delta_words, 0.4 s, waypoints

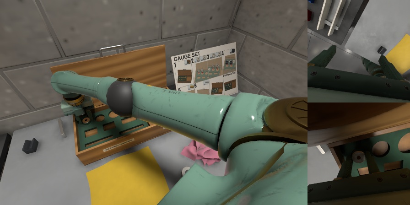R -305 519 411, -1 100 0, 92 1 39, 33. L -443 329 -39, 1 100 0, 74 0 67, 110. Base. Head -42 45. Camera 609, 0 71 71, 100 0 0

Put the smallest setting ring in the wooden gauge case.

R down 1 tipaway 0 open 15 L right 0 B500500500
